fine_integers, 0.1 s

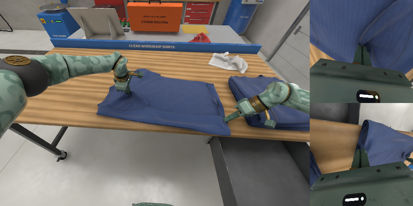R 500 -320 848, 4 50 -87, -36 81 45, 3. L 656 179 854, 22 -1 -98, -97 14 -21, 3. Base. Head 3 49. Camera 160 4 1332, 66 3 -75, 5 -100 0
50020,-31981,84768,-5265,28678,7567,303,65588,17915,85423,-19533,22426,-2189,294,0,0,0,492,8503

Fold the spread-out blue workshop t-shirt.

50103,-32314,84596,-5189,28717,8014,0,65752,17814,85264,-19585,22484,-2107,0,22,4,1,496,8502
